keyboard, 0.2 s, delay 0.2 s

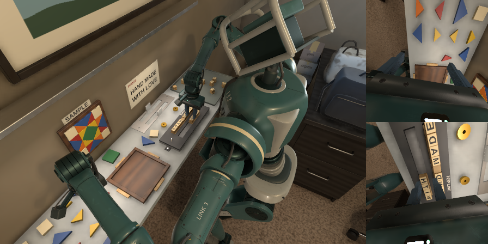R 32 742 741, -1 100 1, -86 -2 51, 29. L -256 639 264, -1 100 0, -77 -1 63, 110. Base. Camera 802, -1 73 68, 100 1 0

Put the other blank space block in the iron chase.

R> a17 r1 w49 e5 j4
